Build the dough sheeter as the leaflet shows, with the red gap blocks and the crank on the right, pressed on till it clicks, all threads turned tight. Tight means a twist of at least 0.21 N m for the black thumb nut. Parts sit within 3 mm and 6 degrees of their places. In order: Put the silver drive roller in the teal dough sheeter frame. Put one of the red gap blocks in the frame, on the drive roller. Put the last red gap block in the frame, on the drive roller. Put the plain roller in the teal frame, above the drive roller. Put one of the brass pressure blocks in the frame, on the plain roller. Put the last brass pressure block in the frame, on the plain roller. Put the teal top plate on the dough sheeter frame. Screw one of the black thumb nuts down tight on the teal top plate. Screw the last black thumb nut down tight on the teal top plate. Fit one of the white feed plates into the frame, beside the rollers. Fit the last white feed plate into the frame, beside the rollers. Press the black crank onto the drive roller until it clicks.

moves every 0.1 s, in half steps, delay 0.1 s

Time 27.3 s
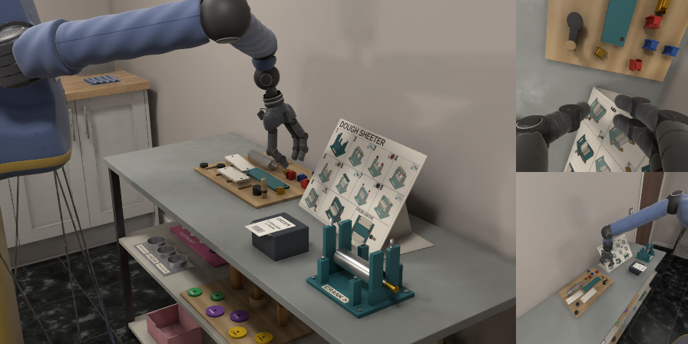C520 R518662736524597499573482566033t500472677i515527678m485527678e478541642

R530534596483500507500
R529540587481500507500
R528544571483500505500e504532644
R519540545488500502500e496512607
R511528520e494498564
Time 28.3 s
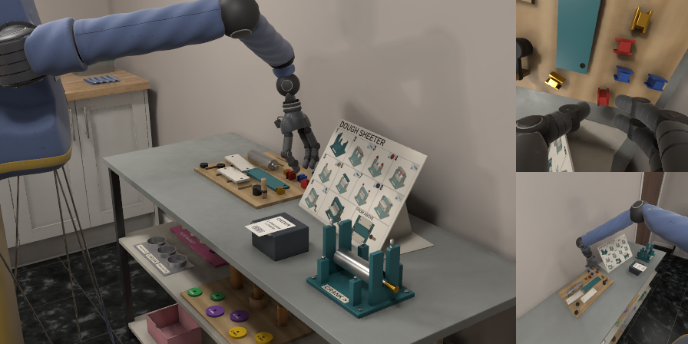C520 R528676759516597482574500567033t500472677i515527678m485527678e480545683

R500516500500496498500
R505532497500494498500
R505538493
R505532495500498498500
R503530494
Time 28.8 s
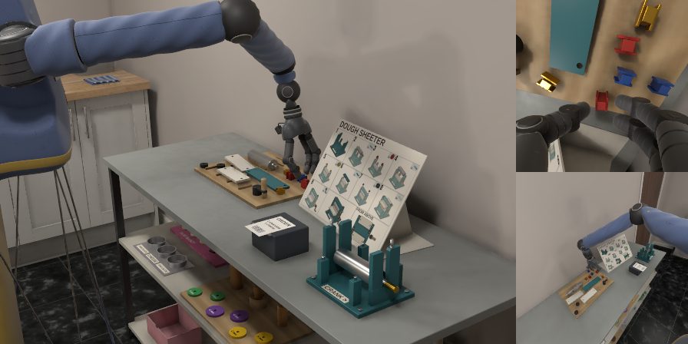C520 R529683758517597483572500569033t500472677i515527678m485527678e480550683

R503524496
R500514498
hold
hold
Rt500504500i500496500m500495500
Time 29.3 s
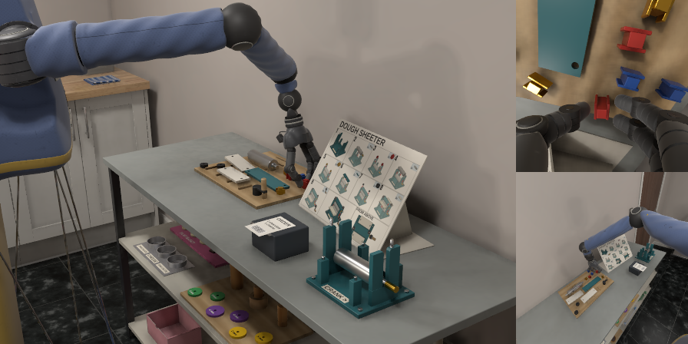C520 R530688757518597483572499570033t500472677i515527678m485527678e481553683

Rt500505500i500495500
Rt500505500i500495500m500494500
Rt500505500i500495500m500494500
Rt500505500i500495500m500494500
Rt500505500i500495500m500494500
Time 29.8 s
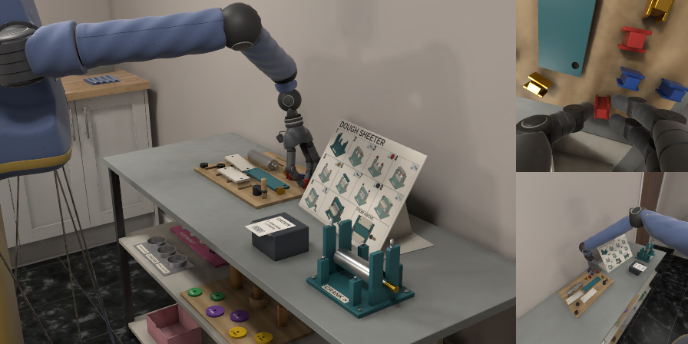C520 R530687757518597483572499570018t500479677i515520679m485519679e481553683

Rt500501500i500499500m500499500
Rt500504498i500497498m500497498
Rt500507497i500495498m500494497
Rt500510496i500493497m500492497
hold
hold
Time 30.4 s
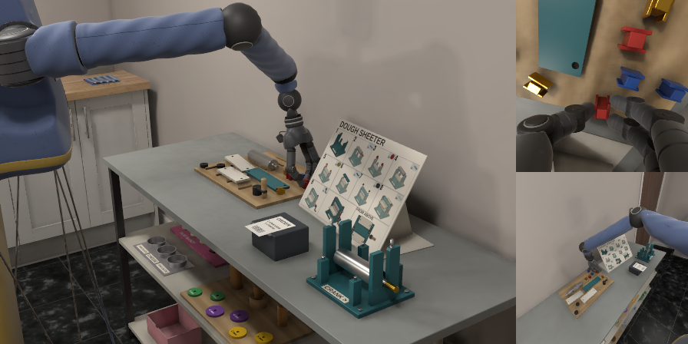C520 R530688757518597483572499570017t500480676i515519678m485519678e481553683

R498478502
R496456497500498500500e497472493
R490428486502496500500e497452469
R483408469504494499500e497444441
R476406448509490497500e494440404
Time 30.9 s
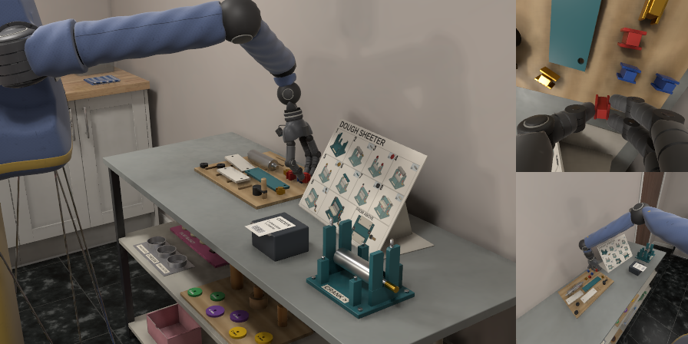C520 R529677755518597484570498571017t500480676i515519678m485519678e480543675

R470418431511486496500e490446379
R466430420511484496500e484454366
R465438414511482496500e477462361
R465444412509480497500
R466448406507480495500
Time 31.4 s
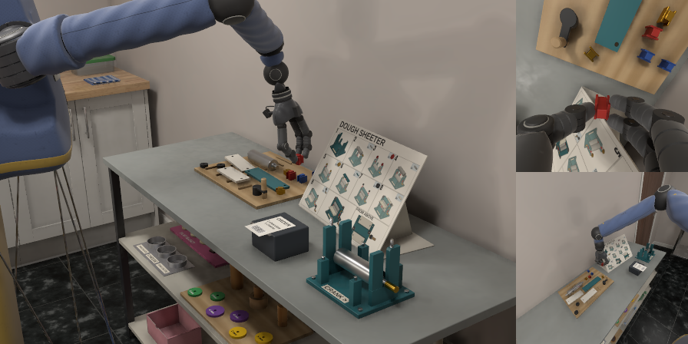C520 R521657735525597497559487580017t500480676i515519678m485519678e474529639

R468454404505480495500
R471460400503480494500e453488373
R477462399499480496500e450488381
R479464400497480495500e447494387
R483466398493480495500e445500394
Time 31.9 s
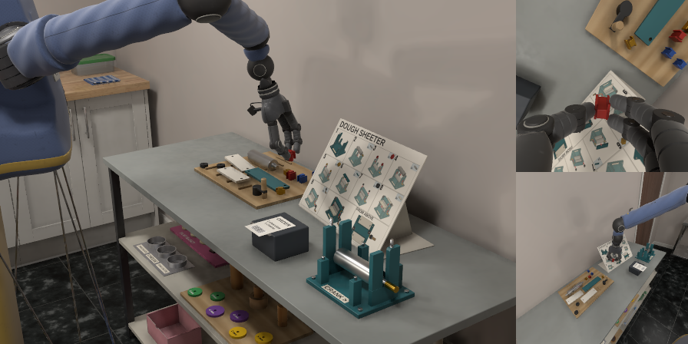C520 R514647709530595505542482589017t500480676i515519678m485519678e461525605

R488470395490480497500e444502404
R492472396488480498500e443502410
R496474394486480500500e446506419
R500476395486480500500e447510425
R506476396486480500500e446512429
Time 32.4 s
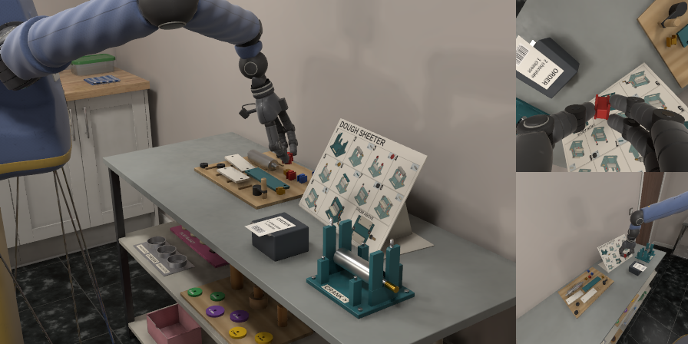C520 R512640680531595503523490597017t500480676i515519678m485519678e445526581

R512480395486480500500e447516435
R516482395484480500500e451520440
R520484396484478500500e452520444
R526486397486478500500e453520448
R530488397486480500500
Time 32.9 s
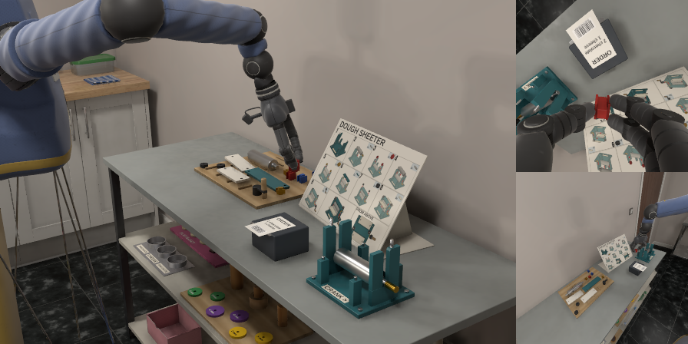C520 R517636651531595498503501600017t500480676i515519678m485519678e431530564

R534490400486480498500
R540492401486480500500e469522467
R545494402488480500500
R551496405490480502500e482538475
R551502407493478503500
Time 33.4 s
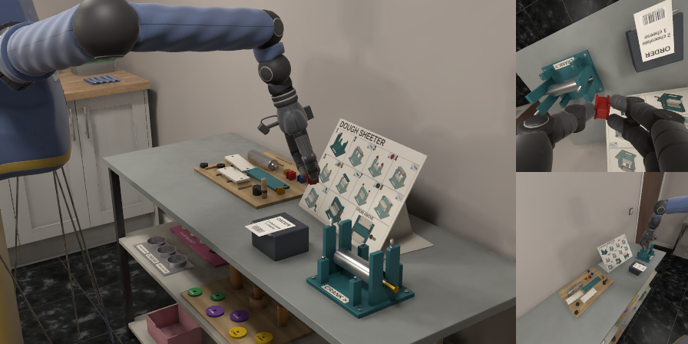C520 R529634621531595494482512598017t500480676i515519678m485519678e423537556

R555504407497478506500
R560504410499480504500
R564508415501480504500e509506505
R563514417503478505500e518502513
R567518419506478503500e529504521
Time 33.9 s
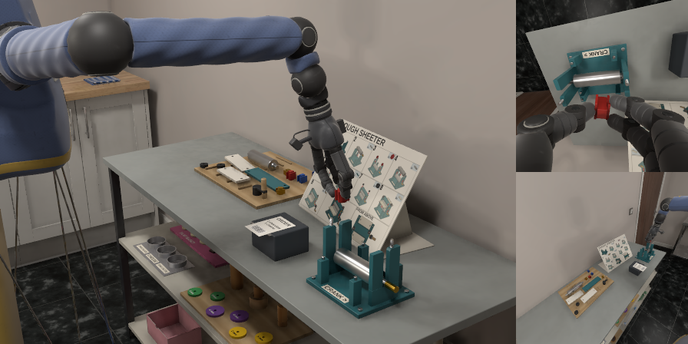C520 R544637599526596500464510593017t500480676i515519678m485519678e424541555

R567526421508480503500e542506531
R564538429508482503500e549510538
R556546442508486501500
R536546465506490499500
R515536484e526538514
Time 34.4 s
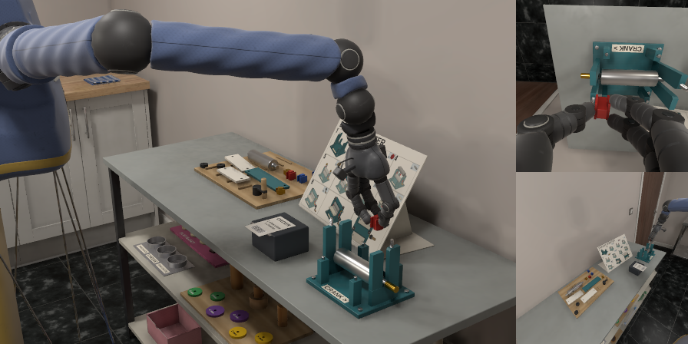C520 R561648581521597512448501586017t500480676i515519678m485519678e434543563

R501518496500498498500
hold
hold
hold
hold
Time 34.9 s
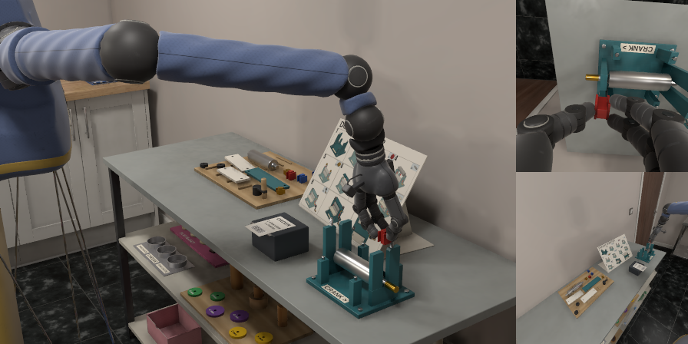C520 R562651579522597513447500585017t500480676i515519678m485519678e435547563

R498498502
R498502502500500502500
R498508502499496504500
R499514504497496506500e529516525
R498514502e524524518
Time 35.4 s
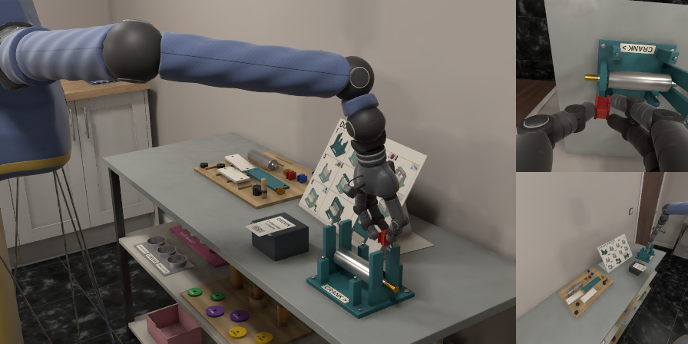C520 R562653580519597513445500584017t500480676i515519678m485519678e437548565

R498516502e515522510
R496518499
R496524501
R496532501
R498538502
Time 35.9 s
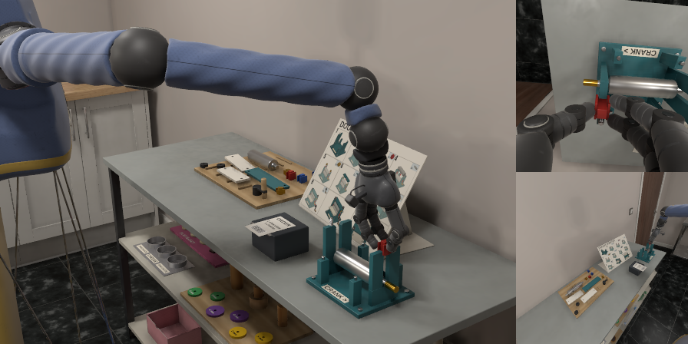C520 R562661580518598512445500584017t500480676i515519678m485519678e438552565

R496542501
R498538502
R496534501
R495526503
R495518503
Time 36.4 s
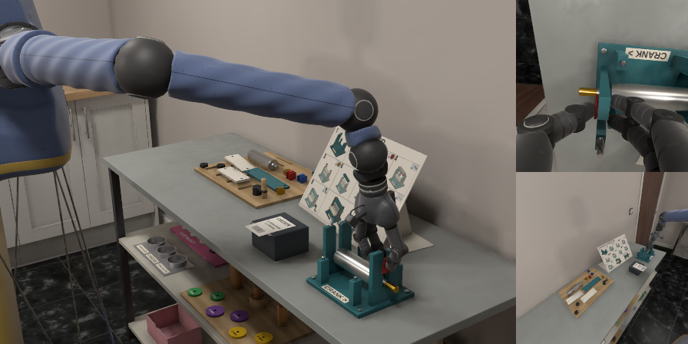C520 R562672580518598512445500584017t500480676i515519678m485519678e440556566

R498508502
R498502502
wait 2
Rt500504498i500497499m500496499
Rt500501500i500500501m500499500
Rt500498500i500502500m500502500
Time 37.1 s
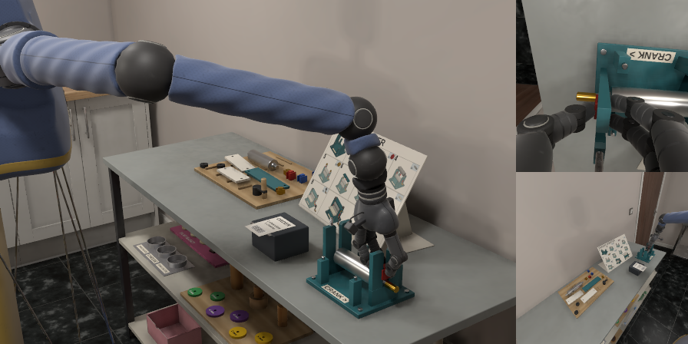C520 R562674580518598512446500584018t500479676i515519678m485519678e440557566

Rt500497500i500503500m500503500
Rt500496500i500505500m500504500
Rt500495500i500507500m500506500
Ri500508501
Ri500508501
